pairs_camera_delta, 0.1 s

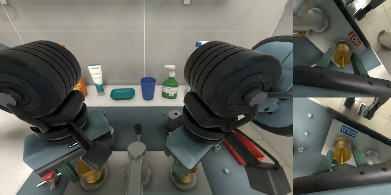R 87 146 261, -1 82 58, -79 35 -51, 51. L -123 147 259, 1 82 57, -79 36 -50, 51. Base. Camera 360, 0 -82 -58

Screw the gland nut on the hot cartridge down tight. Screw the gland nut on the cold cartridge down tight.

R: position x=+0 y=+0 z=+0 rotation rx=-0.2 ry=+0.1 rz=+0.2 | L: position x=+0 y=+0 z=+0 rotation rx=+0.0 ry=+0.2 rz=+0.2
